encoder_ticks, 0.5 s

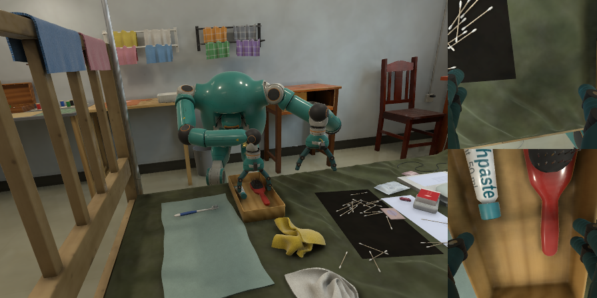R joints 105 14 -68 78 62 -93 -20, 479 126 67, 1 0 -100, -23 97 0, 114, tips 0 -66 146, 12 65 147, -12 65 147. L joints 45 64 11 117 67 -115 122, 457 388 155, 0 0 -100, 0 -100 0, 126, tips 0 75 145, 12 -74 147, -12 -74 147. Torso joints 176. Base. Camera 1486 151 597, -94 -14 -32, -12 99 -6
3243,2210,1278,2930,2753,994,1817,114,0,-66,146,12,65,147,-12,65,147,2557,2774,2175,3377,2814,737,3431,126,0,75,145,12,-74,147,-12,-74,147,176,0,0,2048

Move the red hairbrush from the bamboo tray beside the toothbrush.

3214,2191,1255,2875,2724,1043,1780,114,0,-66,146,12,65,146,-12,65,147,2557,2775,2175,3377,2815,737,3431,126,0,75,145,12,-74,147,-12,-74,147,176,0,0,2048
